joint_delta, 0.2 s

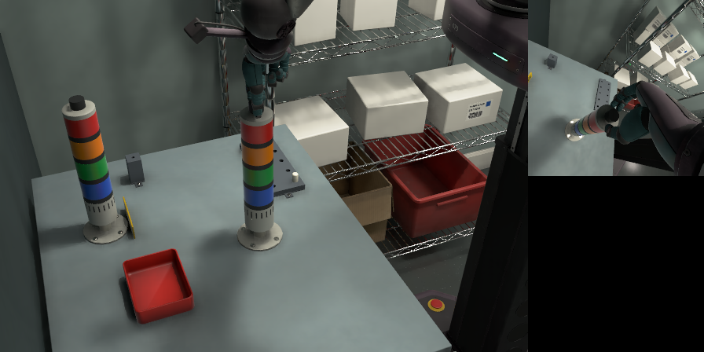R joints -24 48 -26 99 -19 52 125, 496 -79 303, 0 0 -100, -31 -95 0, 34, tips 15 22 124, 23 72 126, 7 71 126, -10 40 66, -22 39 59. Torso joints 946. Base. Camera 803 772 833, -28 -75 -60, -93 36 -2

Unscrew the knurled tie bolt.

R505499502498499499492493t500506499i500496500m500496499r500500499l500500500 B500500500
